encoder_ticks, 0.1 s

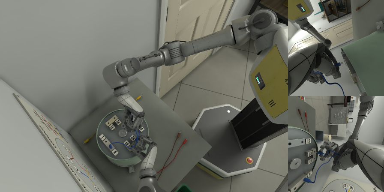R joints 59 20 -18 83 95 -87 -110, 708 37 1023, 44 68 -59, -84 54 0, 0, tips 19 47 123, 19 58 125, 7 48 68, -11 47 60. L joints 68 51 -91 77 6 54 -18, 688 56 944, 52 -82 -25, 84 55 -4, 0, tips 18 -40 122, 19 -61 123, 7 -49 68, -12 -47 60. Torso joints 680. Base. Camera 682 291 1820, -7 -44 -90, -98 21 -2
2717,2278,1843,2987,3131,1060,792,0,19,47,123,19,58,125,7,48,68,-11,47,60,2816,2632,1013,2927,2121,2665,1843,0,18,-40,122,19,-61,123,7,-49,68,-12,-47,60,680,0,0,2048

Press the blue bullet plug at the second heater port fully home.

2716,2278,1843,2987,3131,1060,791,0,20,57,119,21,47,119,7,48,68,-11,47,61,2821,2629,998,2925,2136,2666,1830,0,23,-75,101,27,-29,97,7,-48,68,-12,-46,61,681,0,0,2048
